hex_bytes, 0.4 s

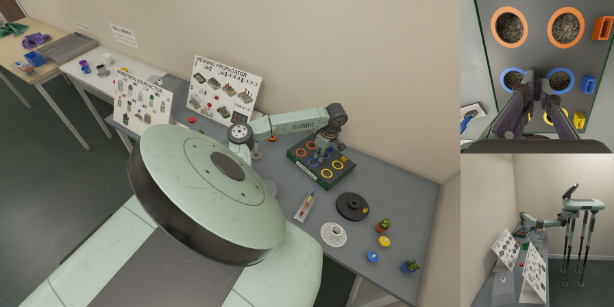R 363 868 670, 1 100 0, 80 -1 60, 8. Base. Camera 1736, -4 78 63, 100 5 0

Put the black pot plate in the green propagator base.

7FF7F98BA800800800FF2800800800
